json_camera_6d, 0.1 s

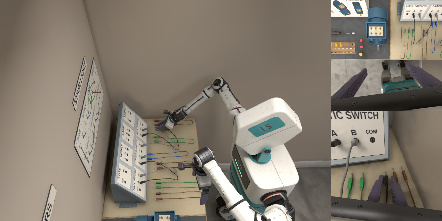R -51 117 2007, -59 36 72, 30 -73 61, 24. L 148 343 1275, 2 65 76, -17 -75 64, 128. Base. Camera 2427, -2 -65 -76
{"right": {"position": [-0.051, 0.117, 2.007], "rotation": [-0.748, -0.579, -0.325, 0.301, -0.731, 0.612], "gripper": 0.024}, "left": {"position": [0.148, 0.343, 1.275], "rotation": [-0.985, 0.144, -0.094, -0.171, -0.750, 0.639], "gripper": 0.128}, "base": [0.000, 0.000, 0.000]}

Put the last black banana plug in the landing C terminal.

{"right": {"position": [-0.051, 0.119, 2.010], "rotation": [-0.747, -0.579, -0.326, 0.300, -0.731, 0.612], "gripper": 0.024}, "left": {"position": [0.148, 0.343, 1.275], "rotation": [-0.985, 0.144, -0.094, -0.171, -0.750, 0.639], "gripper": 0.128}, "base": [0.000, 0.000, 0.000]}
